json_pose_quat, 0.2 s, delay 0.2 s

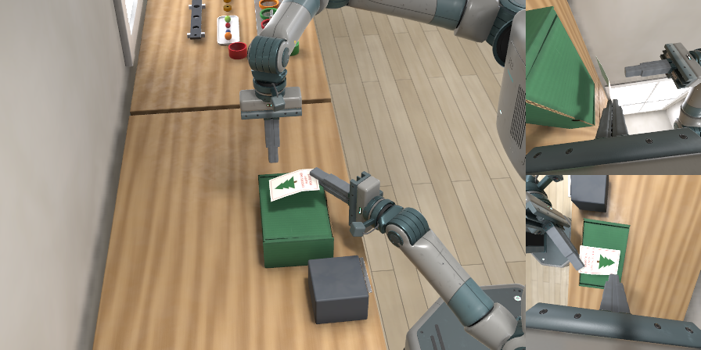R 649 -30 206, 0 0 -100, 100 -1 0, 0. L 552 -18 151, 65 -76 0, 0 0 100, 0. Base. Camera 691 1302 1227, -1 -78 -63, -100 5 -5
{"right": {"position": [0.649, -0.030, 0.206], "rotation": [0.001, -0.709, -0.705, 0.000], "gripper": 0.000}, "left": {"position": [0.552, -0.018, 0.151], "rotation": [0.664, 0.664, 0.245, 0.242], "gripper": 0.000}, "base": [0.000, 0.000, 0.000]}

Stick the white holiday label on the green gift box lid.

{"right": {"position": [0.649, -0.029, 0.206], "rotation": [0.000, -0.710, -0.705, 0.001]}, "left": {"position": [0.553, -0.014, 0.126], "rotation": [0.663, 0.664, 0.244, 0.243]}}
